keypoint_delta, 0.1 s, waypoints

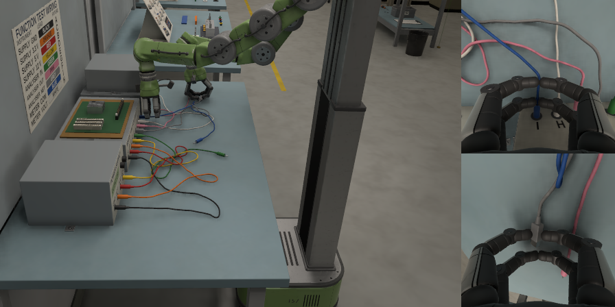R -93 777 1868, 22 97 10, -98 22 -1, 11, tips 21 -15 130, 18 12 129, -18 6 130, -18 -6 131. L -254 747 1579, 10 99 -9, 7 -10 -99, 0, tips 18 9 130, 18 -6 130, -18 -10 130, -18 8 130. Base. Camera 781, 2 49 87, 100 -5 0

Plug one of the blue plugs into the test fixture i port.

R501501500505498500496500499t500499501i500501500m500500499r500500499 L507489502501498484498501515t500510501i500489500m500492500r500510500 B500500500
